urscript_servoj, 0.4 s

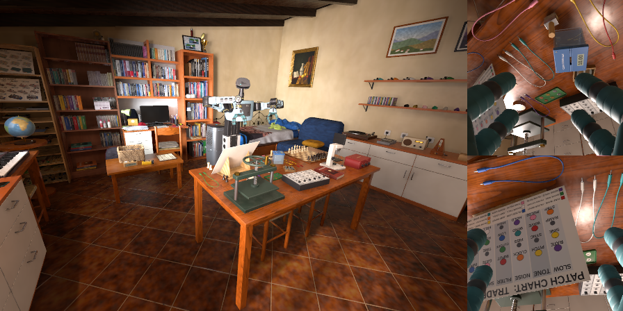R joints 132 72 -116 123 96 -89 -30, 434 -292 1150, 24 -6 -97, 21 98 -1, 97, tips 19 -56 131, 19 57 132, -19 57 132, -19 -57 132. L joints 102 63 -86 128 -87 74 114, 437 137 1147, 32 -30 -90, 68 73 0, 48, tips 19 32 131, 19 -32 131, -19 -32 131, -19 32 131. Torso joints 772. Base. Camera 1893 -1390 1457, -77 55 -33, 57 82 4
servoj([2.3098, 1.2498, -2.0236, 2.1405, 1.6670, -1.5539, -0.5162]) # right
rq_move(33) # right
set_thumb([0.019, -0.056, 0.131]) # right
set_index([0.019, 0.057, 0.132]) # right
set_middle([-0.019, 0.057, 0.132]) # right
set_ring([-0.019, -0.057, 0.132]) # right
servoj([1.7861, 1.0966, -1.4996, 2.2277, -1.5111, 1.2961, 1.9847]) # left
rq_move(145) # left
set_thumb([0.019, 0.032, 0.131]) # left
set_index([0.019, -0.032, 0.131]) # left
set_middle([-0.019, -0.032, 0.131]) # left
set_ring([-0.019, 0.032, 0.131]) # left
set_torso([0.772])
set_base([0.000, 0.000, 0.0000])

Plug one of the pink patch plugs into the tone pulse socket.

servoj([2.1717, 1.1231, -2.0914, 2.1145, 1.7148, -1.3584, -1.0120]) # right
rq_move(107) # right
set_thumb([0.019, -0.038, 0.121]) # right
set_index([0.019, 0.040, 0.124]) # right
set_middle([-0.019, 0.040, 0.123]) # right
set_ring([-0.019, -0.040, 0.123]) # right
servoj([1.7870, 1.0966, -1.4988, 2.2270, -1.5094, 1.2969, 1.9841]) # left
rq_move(146) # left
